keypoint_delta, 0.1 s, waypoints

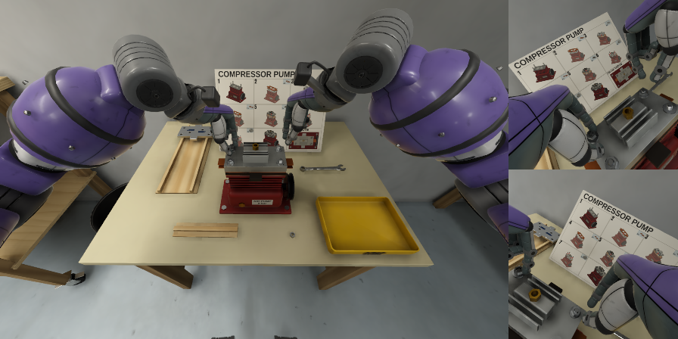R 81 255 336, -19 98 -8, -14 6 99, 0, tips 15 36 124, 16 58 125, 6 43 74, -10 40 65. L -58 273 320, 20 98 -9, -28 -3 -96, 8, tips 15 -34 124, 16 -70 128, 6 -44 75, -10 -40 66. Base. Head 0 48. Camera 476, 0 74 67, 100 0 0

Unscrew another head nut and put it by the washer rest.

R498501500502500495501500504t500497501i500502501m500500501r500500501 L479502519499500502497500494t500501500i500513497m500500500r500500500 B500500500 E501499
